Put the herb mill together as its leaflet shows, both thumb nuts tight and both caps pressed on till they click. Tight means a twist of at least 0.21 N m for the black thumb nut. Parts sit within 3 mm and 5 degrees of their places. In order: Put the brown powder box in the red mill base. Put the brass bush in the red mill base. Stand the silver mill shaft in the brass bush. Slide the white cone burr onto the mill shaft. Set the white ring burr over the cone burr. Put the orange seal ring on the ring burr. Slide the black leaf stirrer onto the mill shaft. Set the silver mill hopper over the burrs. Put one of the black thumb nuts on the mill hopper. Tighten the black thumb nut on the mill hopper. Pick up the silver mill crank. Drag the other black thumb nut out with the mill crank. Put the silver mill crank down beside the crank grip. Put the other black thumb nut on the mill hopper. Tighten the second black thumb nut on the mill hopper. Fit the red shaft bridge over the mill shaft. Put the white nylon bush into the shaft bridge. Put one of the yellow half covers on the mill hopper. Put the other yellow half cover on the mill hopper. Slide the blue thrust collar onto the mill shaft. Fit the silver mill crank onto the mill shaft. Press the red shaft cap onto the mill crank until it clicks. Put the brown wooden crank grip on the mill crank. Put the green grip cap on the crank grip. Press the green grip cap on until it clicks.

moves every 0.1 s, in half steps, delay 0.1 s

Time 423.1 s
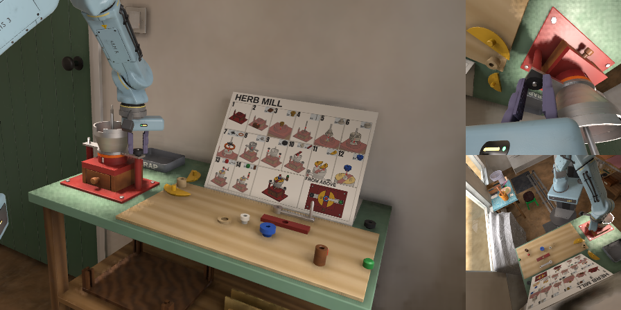C518 R441578491500600500404500474025e425474431

R498498504500548500500
R498498504500534500500
R498498501500518500500
hold
R499498498500504500500
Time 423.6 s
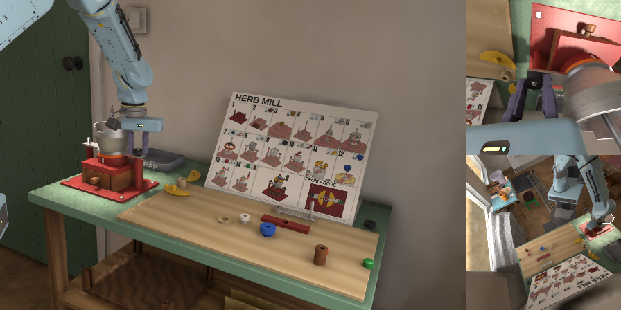C518 R441578493500600500400500509026e421474433

hold
hold
R498498501500524500500
R500498503500548500500
R501498504500552500500
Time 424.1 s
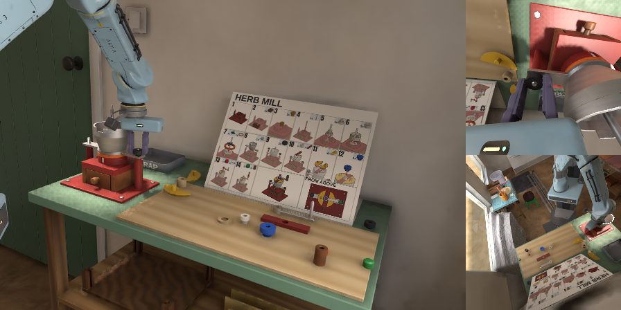C518 R441578493500600500401500516026e421474434

R501498504498544501500
R501498504500532500500
R502498503500522500500
R500498500500512500500
hold
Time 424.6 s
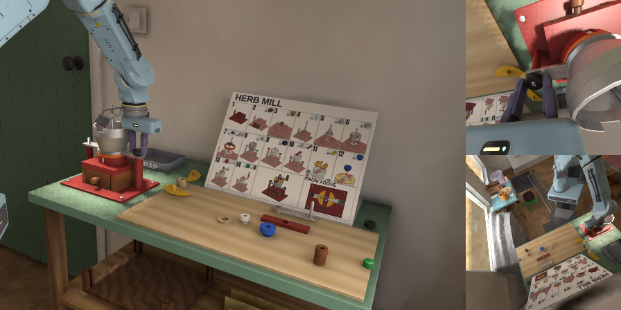C518 R441578494500600500413499550027e418474436

hold
R501498502500524500500
R502498503500546500500
R504498505499550498500
R502500503499544498500
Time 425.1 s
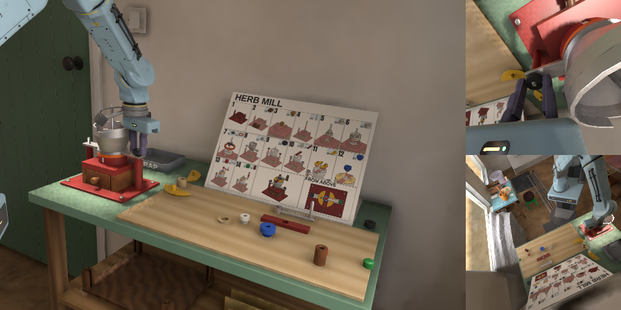C518 R441578494500600501424499565027e417474437

R501500504500532500500
R500500503500522500500
R498500501500514500500
hold
hold
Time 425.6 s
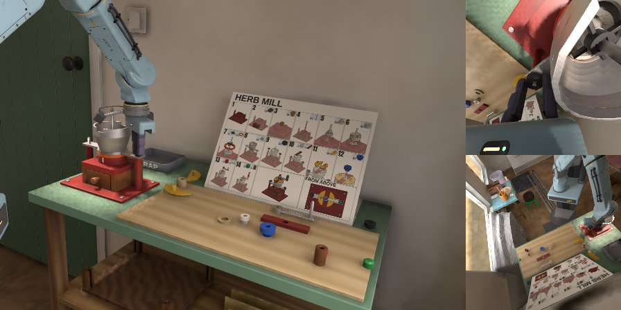C518 R442578495501600500443500582026e414474439

R497500502500502503514
R495500504500494503507
R490500500500456500500
R490500493500418500500
R493500490500402500500
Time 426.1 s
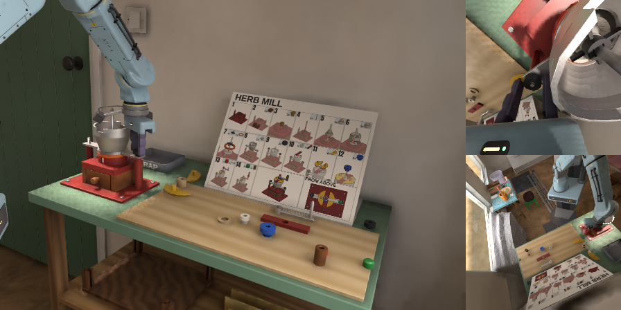C518 R441578495500600500432500574033e415474438

R495500489500404500500
R497500492500440500500
hold
hold
hold
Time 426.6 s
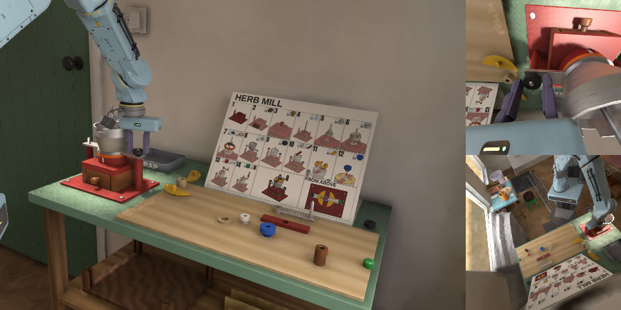C518 R440578493500600500402500519033e420473434

R503500498500500500467
R505500496500504500500
R507500500500524500500
R502500503501544502500
R502500506500548500500
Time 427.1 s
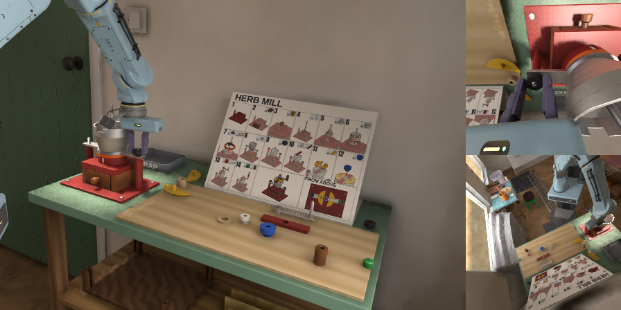C518 R440578493500600500405500530027e420473434

R504500505500544500500
R502500503500534500500
R501500502500524500500
R501500502
R500500500500504500500
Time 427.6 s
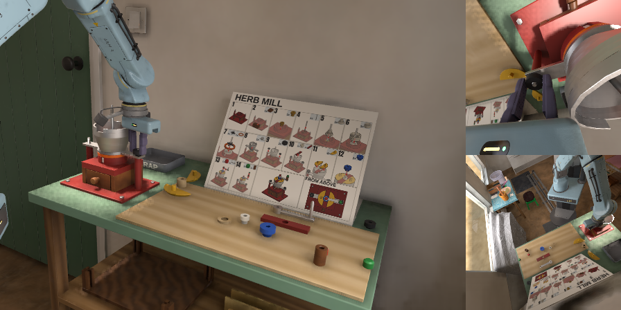C518 R441578494500600500419500558027e417473436

hold
R500500500
R500500500500504500500
R501500502500524500500
R504500505500544500500
R504500505500548500500
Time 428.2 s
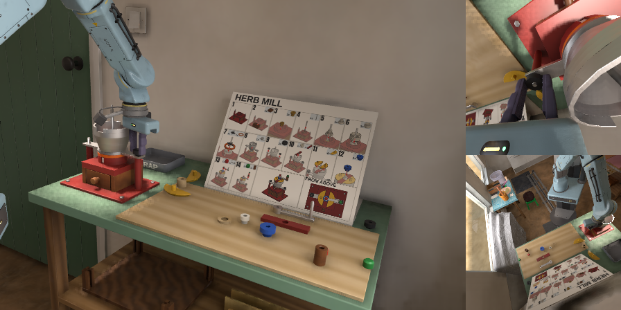C518 R441578494500600500427500568026e416473437

R504500502500542500500
R501500502500534500500
R501500502500524500500
R501500502500514500500
hold
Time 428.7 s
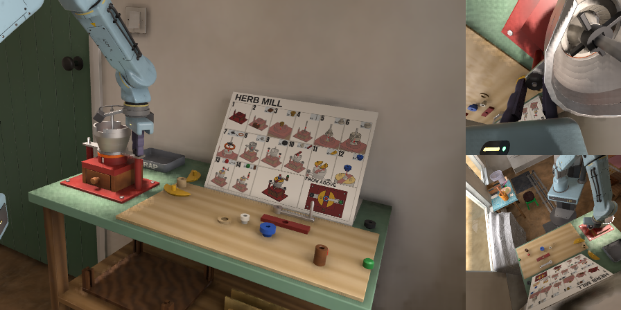C518 R442578495500600500450500587027e414474439

hold
R500500503500502500515
R497500502500494500507
R494500499500458500500
R491500494500418500500
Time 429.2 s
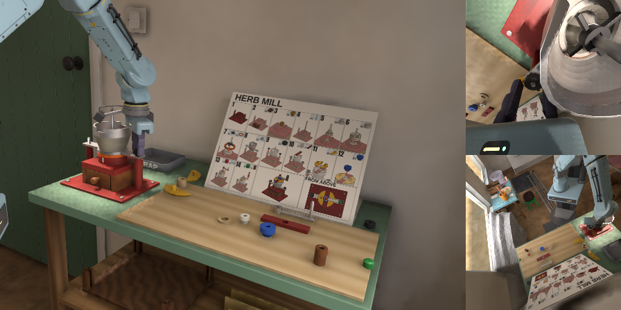C518 R441578495500600500446500584034e414474439

R490500490500400500500
R491500487500398500500
R497500485500398500500
R499500486500398500500
R501500484500398500500
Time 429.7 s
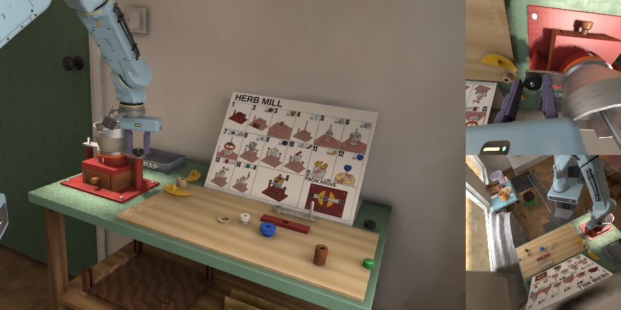C518 R440578492500600500400500505034e420473434

R502500486500404500500
R504500492500440500500
hold
R500500500
hold
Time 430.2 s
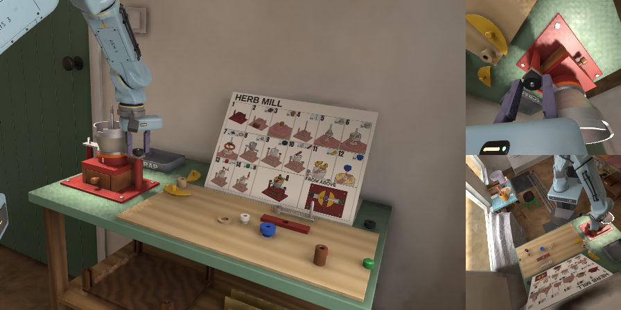C518 R440578490500600500413500451034e426474429

R500500500500500500466
R502500503
R505500504500508500500
R502500506500544500500
R497500510500580500500
R498500514500592500500
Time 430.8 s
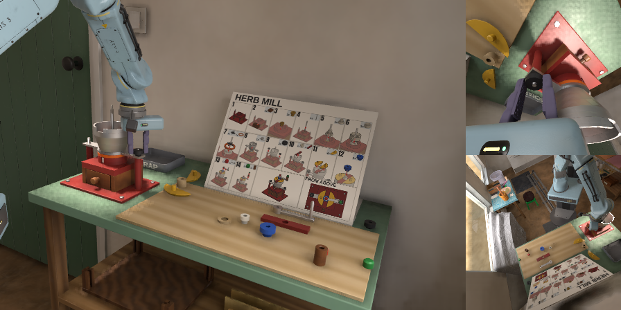C518 R441578491500600500407500464027e425474430

R500500510500588500500
R500500507500570500500
R501500504500554500500
R502500503500538500500
R502500503500524500500
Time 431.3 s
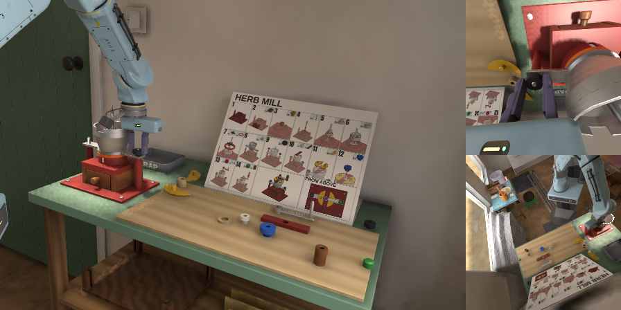C518 R440578493500600500406500534028e419473435

R501500502500512500500
hold
hold
R498500501500502500515
R496500501500494500506
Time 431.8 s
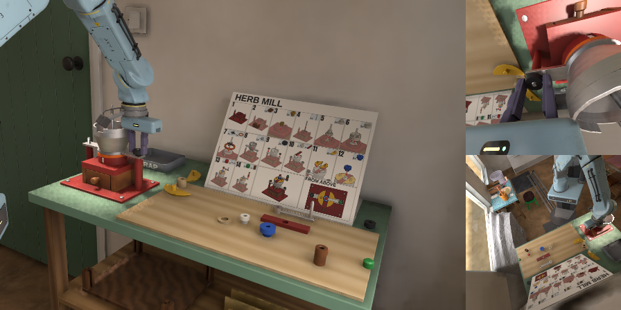C518 R441578494500600500410500543027e418473435

R495500496500458500500
R495500489500418500500
R497500485500402500500
R499500486500404500500
R501500492500442500500
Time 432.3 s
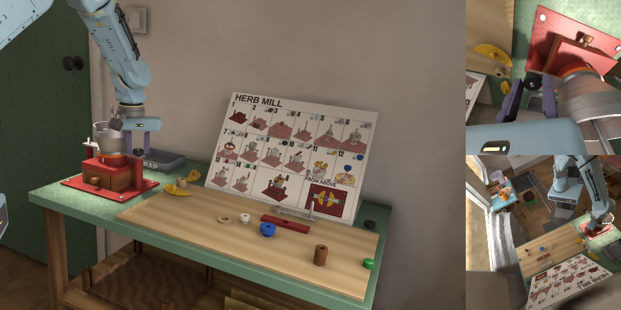C518 R439578491500600500401500484033e422473432

R500500497500480500500
hold
hold
R506500501500500500467
R508500504500508500500
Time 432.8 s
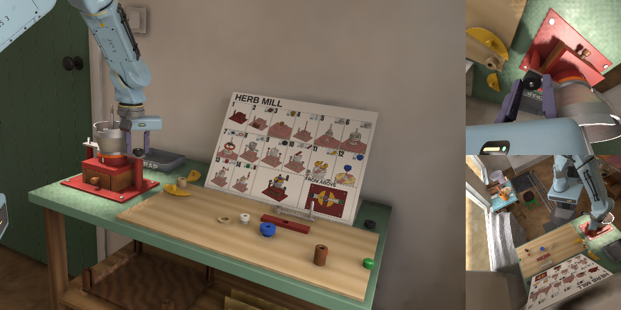C518 R440578491500600500406500467033e424473430

R505500506500544500500
R501500509500580500500
R502500513500592500500
R502500513500588500500
R503500508500572500500
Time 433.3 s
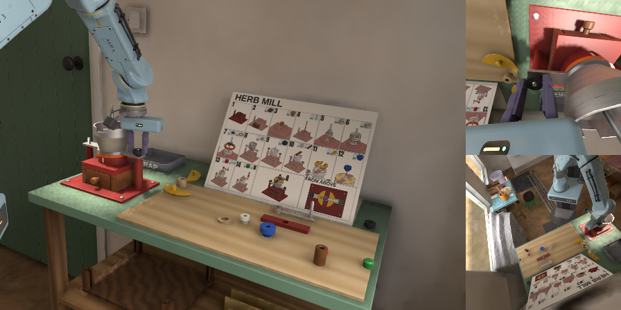C518 R440578493500600500403500523027e421473434

R504500505500554500500
R504500505500538500500
R504500502499524498500
R503500500499514498500
hold
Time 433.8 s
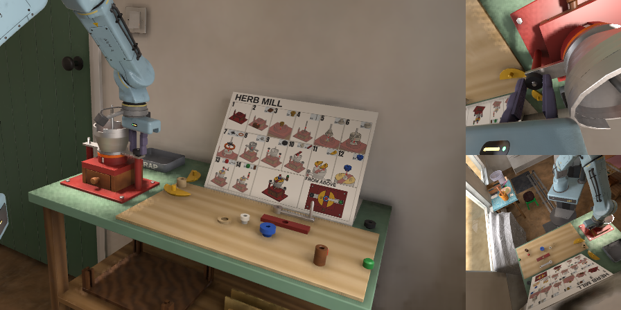C518 R441578494500600500418500558027e417474437

hold
R498500501500500500514
R497500500500492500507
R495500496500456500500
R491500491500418500500
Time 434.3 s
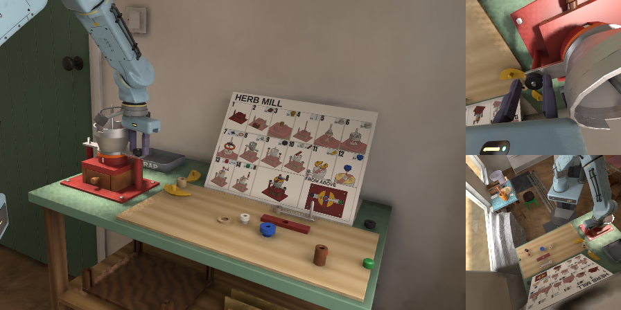C518 R441578494500600500415500553034e417474437

R493500487500402500500
R498500487500396500500
R502500486500398500500
R505500486500398503500
R508500487498398501500
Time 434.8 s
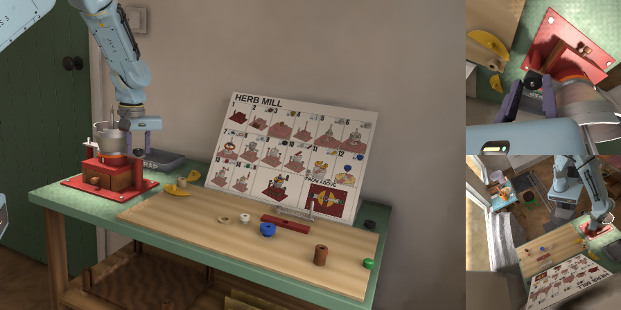C518 R440578491500600500407500463034e424473431

R509500489500404500500
R505500494500442500500e526506481
R503500498501480502500e515504489
hold
hold
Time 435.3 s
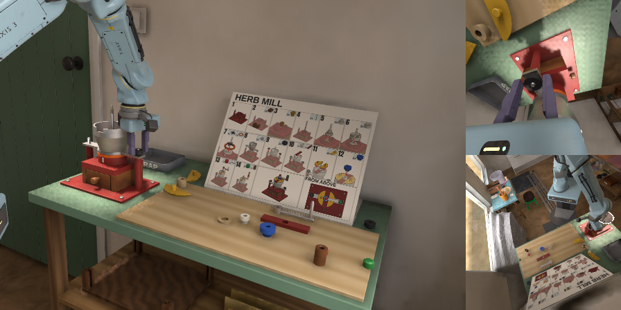C518 R441578489499600500442500419034e431475426

R501500502500502500466
R502500506500508500500
R499500508499542498500
R493500507499580498500
R494500509502592499500
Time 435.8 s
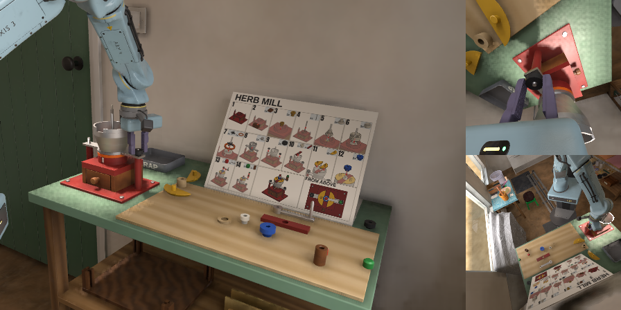C518 R441578490500600500425500434026e429475427

R496500508500588500500
R499500508500572500500
R499500508500554500500
R501500504500538500500
R500500503500524500500
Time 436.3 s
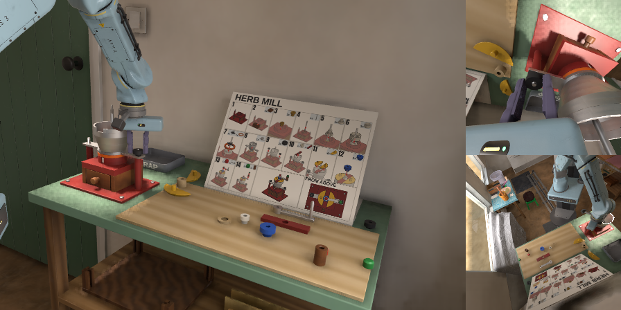C518 R440578492500600500400500494027e423474432

R501500502500512500500
R500500500
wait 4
R499500498
hold
hold
R500500503500542500500
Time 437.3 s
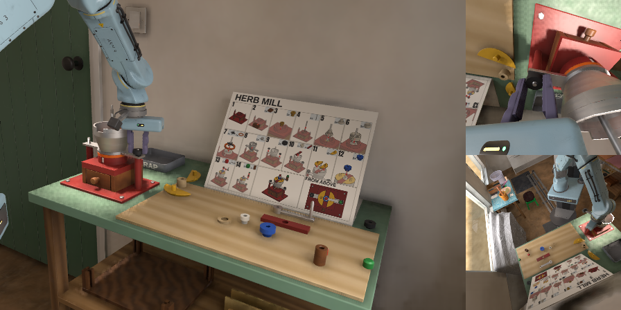C518 R440578492500600500400500502026e422474432

R500500507500584500500
R503500510499596498500
R504500509500588500500
R506500508500570500500
R505500504500554500500
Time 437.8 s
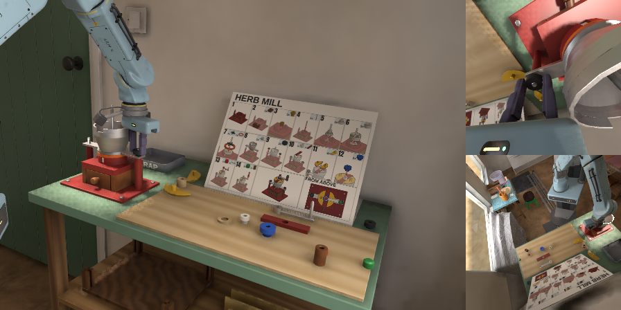C518 R441578494500600500425499566027e417473436

R504500502500538500500
R501500502500522500500
R501500502500510500500
hold
hold
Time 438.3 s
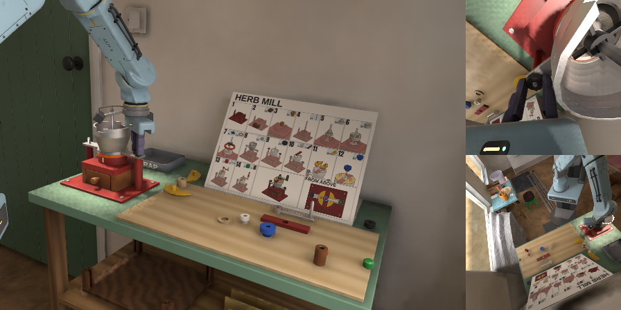C518 R442578495500600500443500582025e415474438

hold
hold
R500500503
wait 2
R500500503500502500515
R500500503500502500508
R500500500
hold
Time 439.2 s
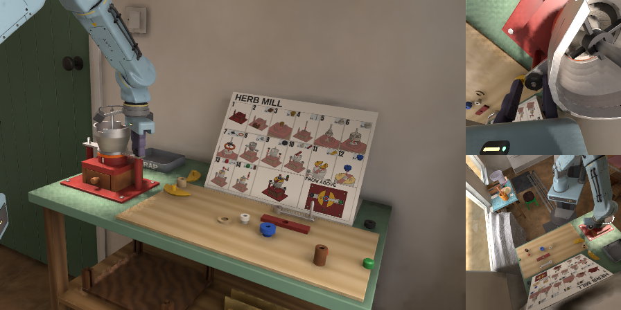C518 R442578495500600500444500583033e415474439

hold
hold
R498500501500494500500
R497500502500488500500
R497500502500478500500
R499500498500472500467
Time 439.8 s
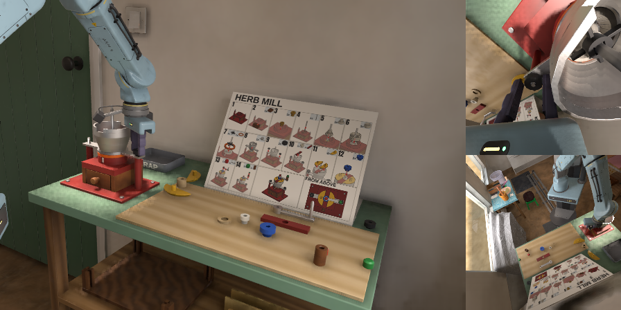C518 R441578495500600500439500579033e415474438

R501500494500482500500
R502500496500494500500
hold
hold
R502500499500502500500
R503500498500506500500
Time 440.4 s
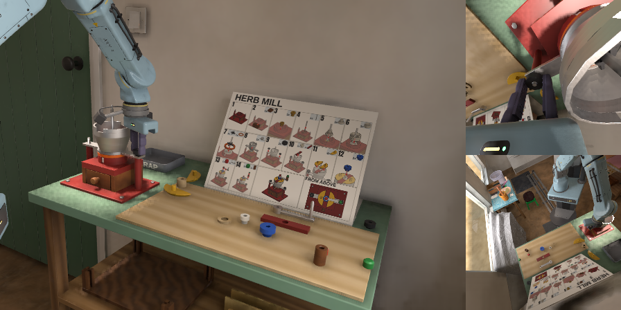C518 R441578495500600500431500572026e416474438

R503500498500510500500
R503500498500512500500
R503500498499512498500
R504500499499510498500
R504500499500506500500
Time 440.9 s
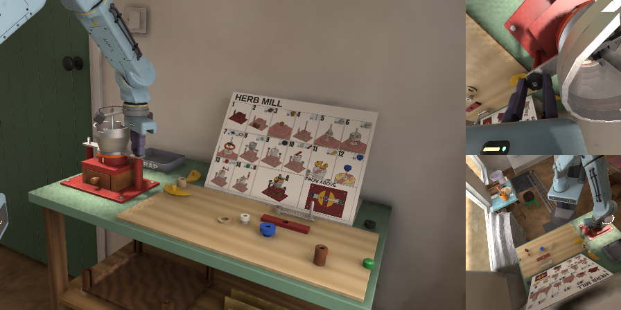C518 R442578494500600500436500577025e415474438

R504500499500504500500
hold
hold
R505500496500504500500
R506500498500506500500
R508500497500510500500
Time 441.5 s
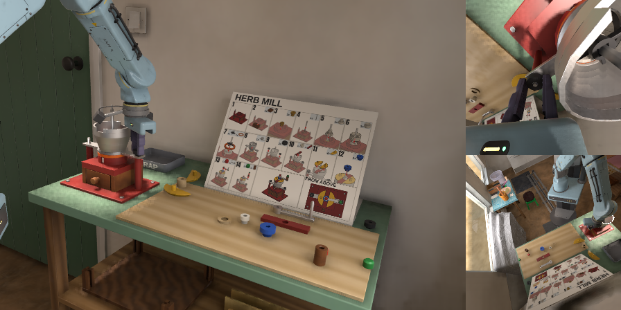C518 R442578494500600500439500579025e415474438

R508500497500512500500
R508500497499510498500
hold
hold
R504500502499504498515
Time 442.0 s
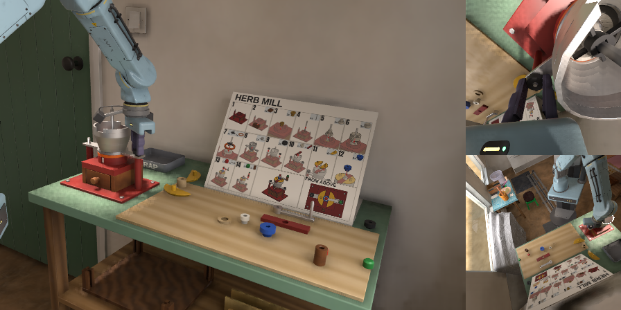C518 R442578494499600500442500582025e415474438

R499500506499504498508
hold
hold
hold
hold
hold
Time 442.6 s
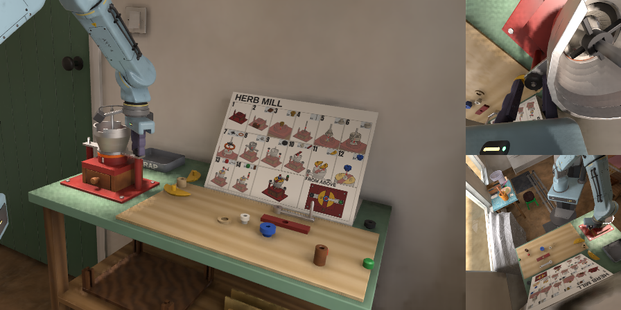C518 R442578495500600499444500583033e414474439

R500480500
R503460500500502500500
R516450495501514502500
R536454489500526503500
R560468481497542507500
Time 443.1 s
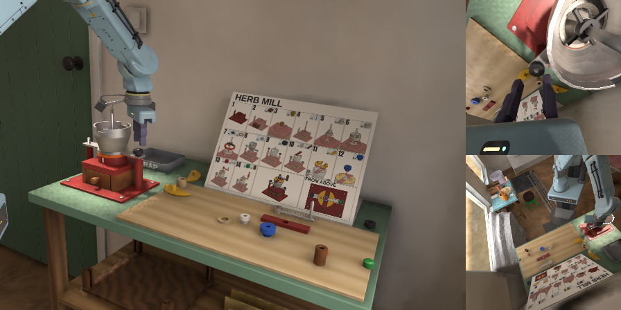C518 R443571495500600500447500585033e413471436

R575486478496554508500
R586496475499560508500
R584500476499560508500
R584502476499560508500
R584506476501560509500
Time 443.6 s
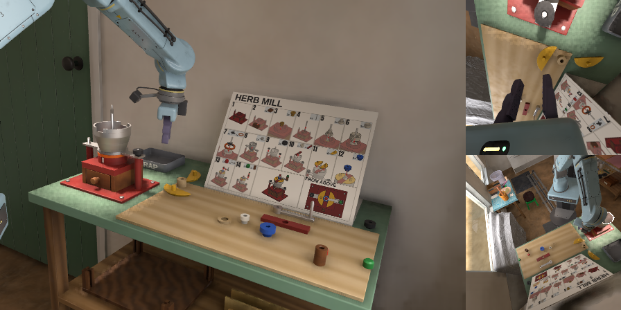C518 R463566489492600500494500600033e422475434

R581506476503560508500
R584508476503560508500
R584512479503560508500
R585514478505560506503
R585514478506560505500
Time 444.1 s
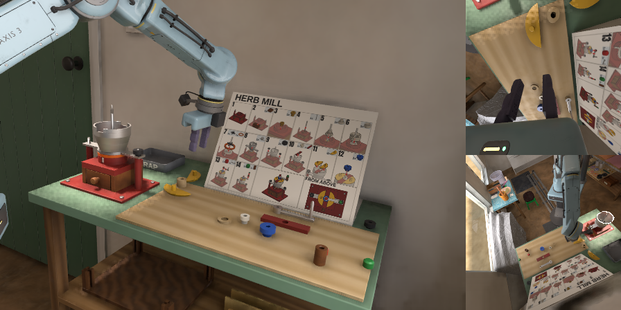C518 R489569482486599509555500583033e434484433

R587518477506560505497
R585520478506558505500
R585522478508560504500
R588524478510560503500
R588526478508560501500
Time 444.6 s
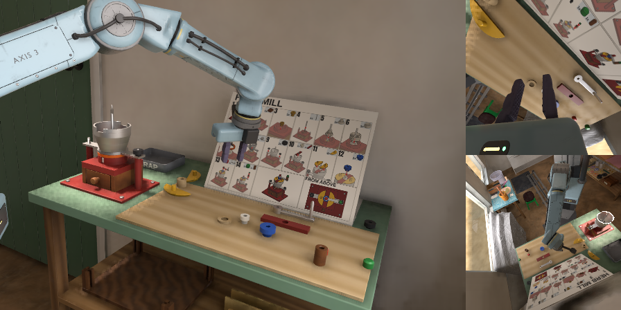C518 R510573476489597521589500545032e447497429

R588530478508560501500
R587530477510558500500
R582532477509554499500
R570528481508548497500
R551522488505534496500
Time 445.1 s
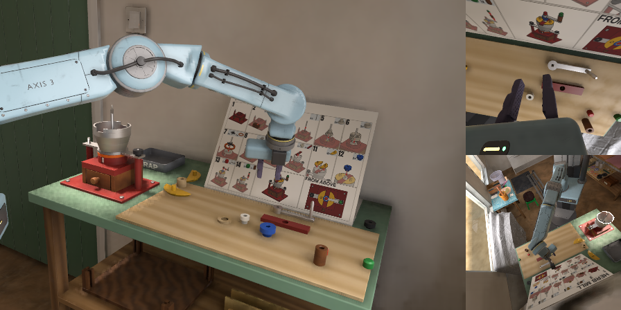C518 R535582470504595532599501486032e458515424

R536514491503522498500
hold
R504502499
hold
R502500499500502500500
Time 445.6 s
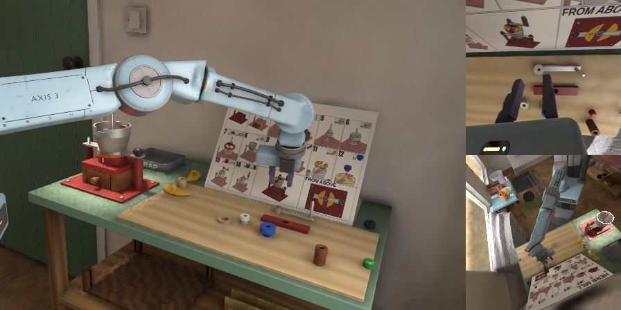C518 R542584468509594533596500472032e462523422

hold
R500500500
R500504500
R498518501500498500500
R497534502
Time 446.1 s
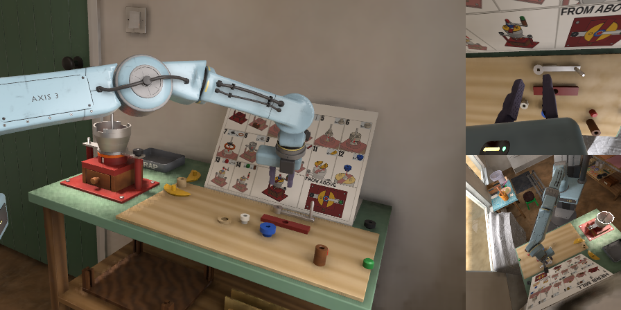C518 R542585468509594533596500472032e462523422

R498546501
R500548503
R501548502
R500544500
R497532500
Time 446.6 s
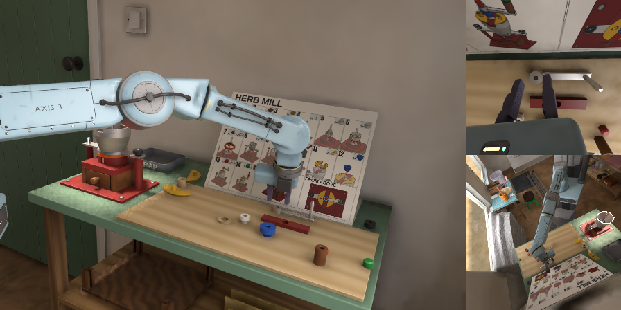C518 R541598468509594533596501472032e463530422

R496520501
R497508502
hold
hold
R500502500500500500468
hold
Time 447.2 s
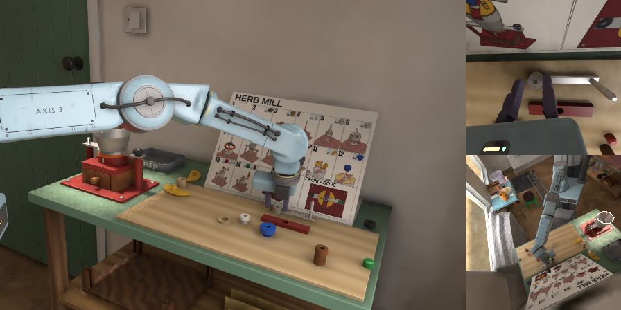C518 R541601468509594533596500472032e463532423

hold
hold
hold
hold
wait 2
R500484500
